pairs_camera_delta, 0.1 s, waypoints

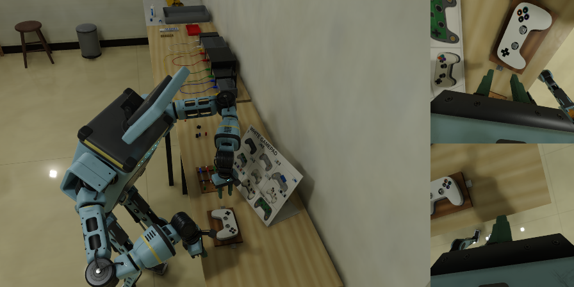R -44 432 1417, 33 69 64, 13 64 -76, 0. L 45 232 1660, 1 80 60, -92 25 -31, 37. Base. Camera 1364, 2 -77 -64

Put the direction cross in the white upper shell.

R: position x=+0 y=+0 z=-1 | L: position x=-15 y=-60 z=+41 rotation rx=-1.3 ry=-6.7 rz=-6.9 | base forward=+0 left=+0 turn_left=+0.0
